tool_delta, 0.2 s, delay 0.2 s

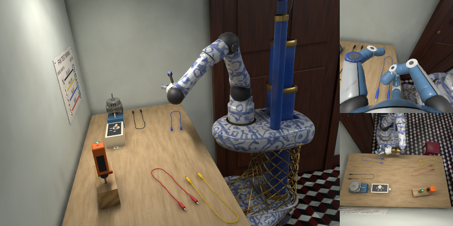R -14 436 1358, 0 17 99, 95 30 -5, 39, tips 0 -36 141, -18 -10 95, -23 13 147. Base. Camera 664, -4 39 92, 100 10 0

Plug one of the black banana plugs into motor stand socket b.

R423439544471476580499t500501500i500500501m500500500
